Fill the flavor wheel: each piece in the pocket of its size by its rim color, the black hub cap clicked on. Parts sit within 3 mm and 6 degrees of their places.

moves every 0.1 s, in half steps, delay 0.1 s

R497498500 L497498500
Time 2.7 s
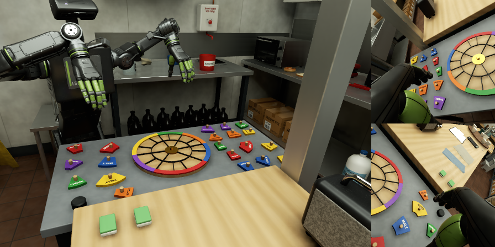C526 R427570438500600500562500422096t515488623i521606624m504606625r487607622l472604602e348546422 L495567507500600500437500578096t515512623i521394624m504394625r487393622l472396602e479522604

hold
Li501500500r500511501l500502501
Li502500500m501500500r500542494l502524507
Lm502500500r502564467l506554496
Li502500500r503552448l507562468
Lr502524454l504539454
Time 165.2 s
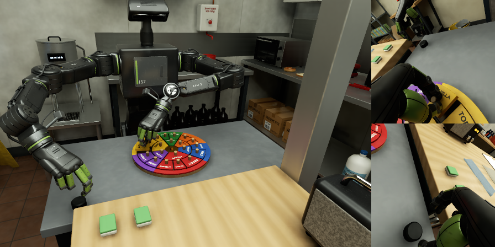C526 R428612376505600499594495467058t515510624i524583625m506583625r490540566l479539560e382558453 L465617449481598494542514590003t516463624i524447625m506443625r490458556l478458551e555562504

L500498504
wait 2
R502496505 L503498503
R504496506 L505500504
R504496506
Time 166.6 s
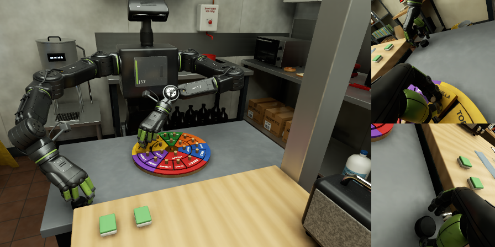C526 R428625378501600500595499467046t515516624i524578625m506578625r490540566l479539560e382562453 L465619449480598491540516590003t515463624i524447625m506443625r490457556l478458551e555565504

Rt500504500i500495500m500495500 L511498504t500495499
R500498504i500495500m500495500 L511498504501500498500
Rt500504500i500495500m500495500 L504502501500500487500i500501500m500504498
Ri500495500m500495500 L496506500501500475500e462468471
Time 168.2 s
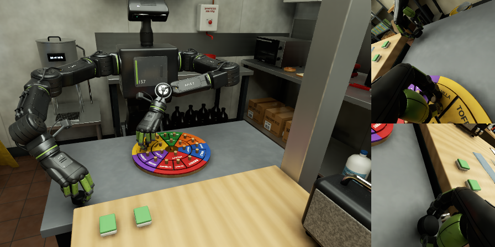C526 R430619380500600500594499466035t515520624i524570625m506570625r490541560l478540554e379559454 L466621449497600493542507590009t516466624i524443625m506440625r490457557l478458552e549559500

R544458553500510500500t500507499r500501499 L500480504t499514500i499487500m500491500r500503504l501503503
R553466563498512499500i500496499m500496499l500500499 L499468504t500507500i499492500m500495500r500502504l500501503
R556482568500514500500r500501499 L503464503t500501500r500501503l501502505
R556490568501514498500 L515470506t500497500r500500502
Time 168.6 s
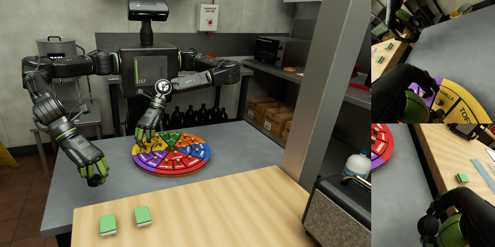C526 R440612392501600499591499458034t515520624i524569625m506570625r490542559l478541553e371549458 L466615449497600493542508590030t515477624i523431625m506432625r490459561l478460555e550556500

R556496566501512498500t501508499 L533484510r500500502l501501504
R557498564500512500500 L561490519r500500502
R558498567498514499500 L586492526r500500502e569488556
R560496567498514499500e515472499 L602490530r500500502e572484570
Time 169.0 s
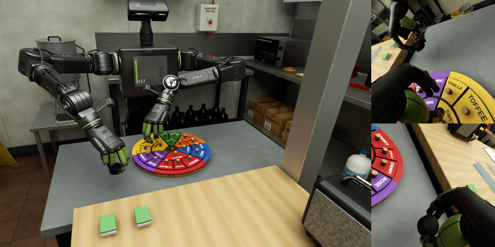C526 R453612405501600498586498449034t515520624i524569625m506570625r490542558l478541553e371543459 L478613453497600493542508590028t515474624i523432625m506432625r490459564l479461559e560554508

R558496569501514498500e519488494 L608488532503500499500r500500502
R556498566501514498500e522494491 L610488533
R555500563500514500500 L608488530r500501501
R555498563500514500500 L608488530
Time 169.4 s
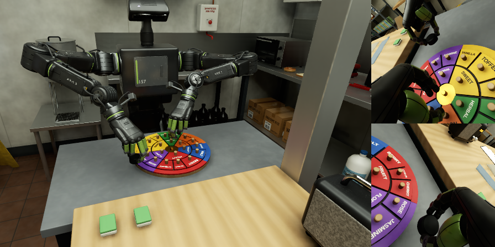C526 R465612420502600498581497441034t516520624i524569625m506570625r490542558l478541553e376540458 L502610459497600494542507590028t515474624i523432625m506432625r490459566l479461559e576551527

R557496564499514497500 L610488533
R557498564499514497500 L610488533
R556500566500514500500 L608488530
R556498566500514500500e561494486 L606486529503500499500
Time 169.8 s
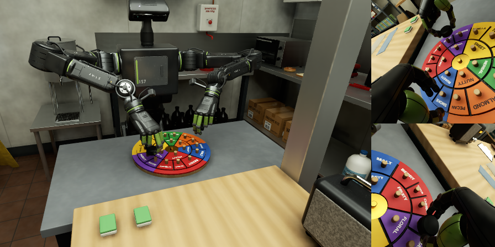C526 R477612432503600497575496434034t516520624i524569625m506570625r490542558l478541553e383539455 L523608465497600493542507591028t515474624i523432625m506432625r490460566l479461559e584552545

R555498563499514497500e566494489 L608486530
R550498560499514497500e567496491 L608488530
R545500556501512498500 L606488529
R534504541502508501500 L600488529
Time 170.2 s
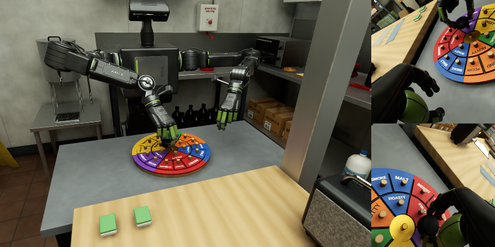C526 R489611445503600496568495427034t516520624i524569625m506570625r490542558l478541553e397538453 L547606472497600494542506591028t515474624i523432625m506432625r490460566l479461559e587554564

R521508525503504503500 L591488526
R507516511505502504500 L562490517
R499520502505502504500 L533494510
R496518499 L513496505
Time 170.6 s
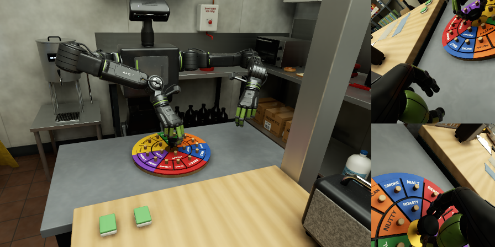C526 R493614450501600499566499424034t516520624i524569625m506570625r490542558l478541553e406539452 L565604476497600494542506591028t515474624i523432625m506432625r490460566l479461559e587556574

R497514501502500501500 L506496502
R497506501
L499498502
hold
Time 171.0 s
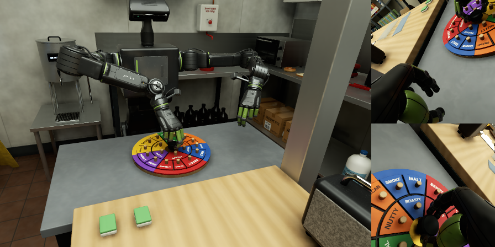C526 R493617450500600500565500424034t516520624i524569625m506570625r490542558l478541553e407541452 L566604477498600495542506591028t515474624i523432625m506432625r490460566l479461559e587556575

R497498501
hold
hold
R496498500 L496496500
R494498500 L494496500
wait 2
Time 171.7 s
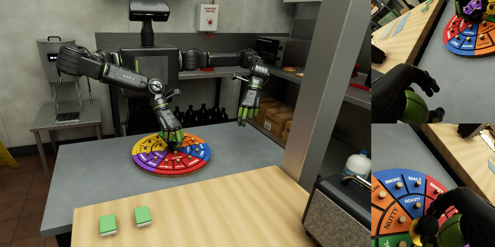C526 R493617449500600500565500424034t516520624i524569625m506570625r490542558l478541553e406541452 L566604477498600495542506591028t515474624i523432625m506432625r490460566l479461559e587556575

hold
R496500505498500499500
R495500507496500500500
R495502507
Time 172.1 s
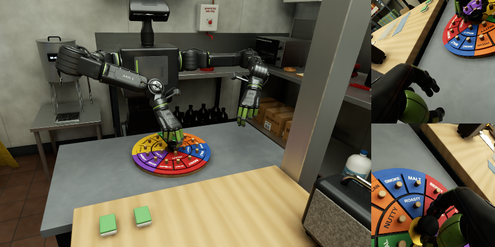C526 R493617450500600499565499424034t516520624i524569625m506570625r490542558l478541553e406541452 L566604477498600495542506591028t515474624i523432625m506432625r490460566l479461559e587556574

R496504505
R497508503
R497510501
R497514503e503502499
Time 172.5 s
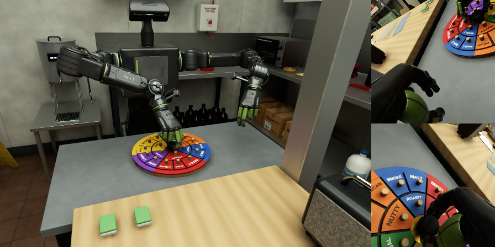C526 R492618450500600498565498424034t516521624i524569625m506570625r490542558l478541553e407542451 L566604477498600495542506591028t515474624i523432625m506432625r490460566l479461559e587556574

R497512501
R498506499
hold
hold
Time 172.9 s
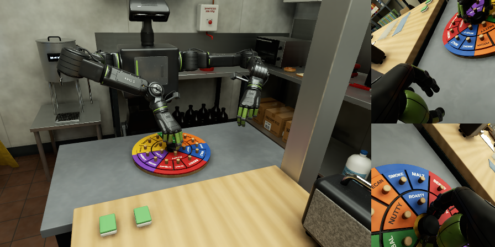C526 R492621451500600498565499424034t516520624i524569625m506570625r490542558l478541553e408542451 L566604477498600495542506591028t515474624i523432625m506432625r490460566l479461559e587556574

Rt500506499i499498500m500497499r500500499
R498498499t500502500i500499500m500499500
R498496499t500499500i500501500m500501500r500500501
R497494501t500497500i500503500m500504500r500500501
R497488501t500497500i500505500m500505500
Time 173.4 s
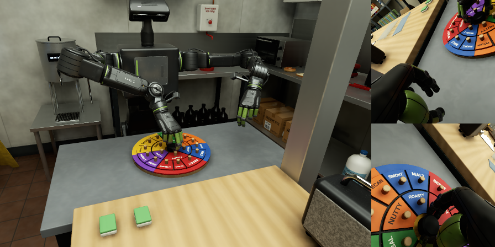C526 R492621450500600498565499424036t516519625i524569625m506570625r490542558l478541553e407542451 L566604477498600495542506591028t515474624i523432625m506432625r490460566l479461559e587556574

R497480501
R497476501i500502500
R497478503t500501500i500502500m500502500r500500502l500500502
R497486503r500499504l500500503
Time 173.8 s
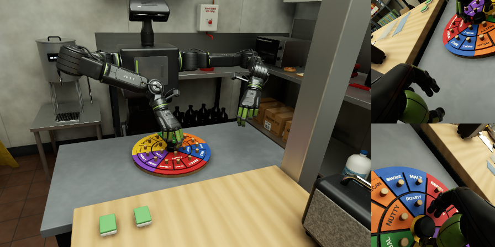C526 R492617450500600498565499424043t516516625i524574625m506574625r490542558l478541553e407541452 L566604476498600495542506591028t515474624i523432625m506432625r490460566l479461559e587556574

Rr500499505l500500503
Rt499501500r500499504
Rr500499503l500500502
Rt499507500i499494500m500494500r500499503l501498504
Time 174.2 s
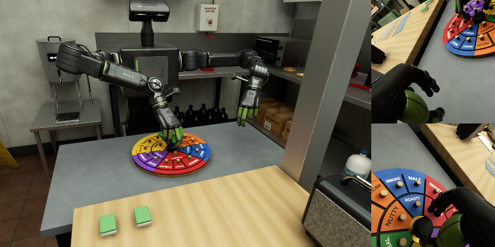C526 R492616450500600498565499424043t516517625i524575625m506576625r490541563l478541556e406540452 L566604477498600495542506591028t515474624i523432625m506432625r490460566l479461559e587556574

Rt500513500i499488500m500488500
R497500501m500488500
Rt501511497i500495499m500495498r500500499l500500499
Rt500503500i500497500m500497500r499500500l500501500
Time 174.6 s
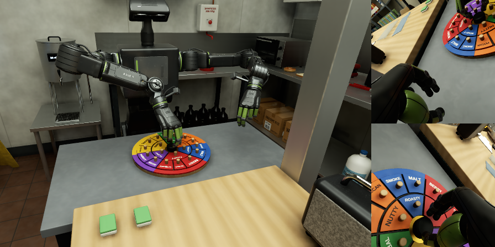C526 R492616450500600498565499424021t515529625i523564625m506565626r490540566l479539560e406540452 L566604477498600495542506591028t515474624i523432625m506432625r490460566l479461559e587556574

Rt501511497i500495499m500494498r500500499l500500499
R497500501t502521493i499488497m500488496r500500497l500500498
R497502501t500503499i500498499m500498499r500501500l501500500
R497504501t499491503i501504501m500504502r500500501l500500501
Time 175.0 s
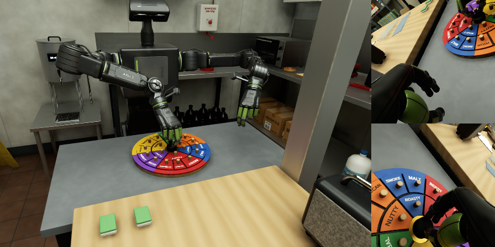C526 R492616450500600498565499424004t516540622i523559624m506559623r490540565l479539559e406540452 L566604477498600495542506591028t515474624i523432625m506432625r490460566l479461559e587556574

R499506502
R499508502r500500501l500500501
R497514501t500495501
R496520500t500494501m500502501
